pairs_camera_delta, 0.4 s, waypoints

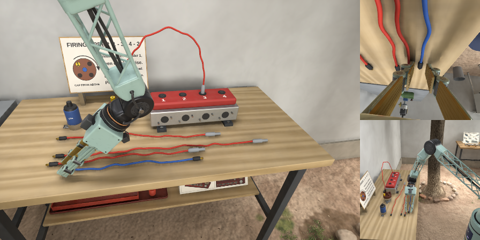R -369 148 699, -72 62 31, 15 57 -81, 33. Base. Camera 569, 3 -82 -58

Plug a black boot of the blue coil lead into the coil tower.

position x=+0 y=+0 z=+0 rotation rx=+0.0 ry=+0.2 rz=-0.2 grip=-33 | base forward=+0 left=+0 turn_left=+0.0
